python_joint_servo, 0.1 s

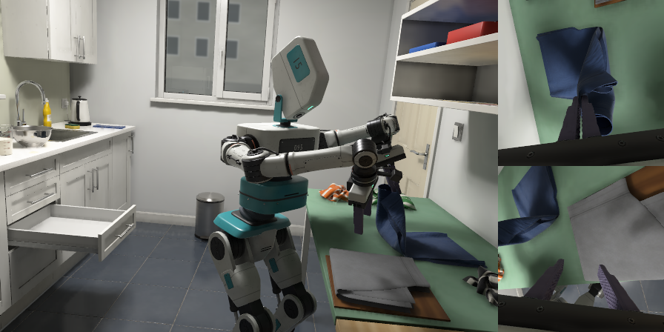R joints 91 29 -74 63 -68 98 -159, 536 -119 970, -19 46 -87, 25 -83 -49, 70. L joints 117 43 -98 116 91 -103 28, 446 241 992, 27 32 -91, -60 -68 -42, 5. Torso joints 285. Base. Camera 1149 -1155 1353, -73 66 -20, 66 75 7
right.servo_j([1.583, 0.512, -1.284, 1.095, -1.181, 1.715, -2.772])
right.gripper.move(0.070)
left.servo_j([2.042, 0.751, -1.716, 2.029, 1.582, -1.802, 0.484])
left.gripper.move(0.005)
torso.move(0.285)
base.move(0.000, 0.000, 0.000)

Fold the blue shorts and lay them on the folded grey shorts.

left.servo_j([2.033, 0.791, -1.727, 1.976, 1.533, -1.793, 0.389])
left.gripper.move(0.000)
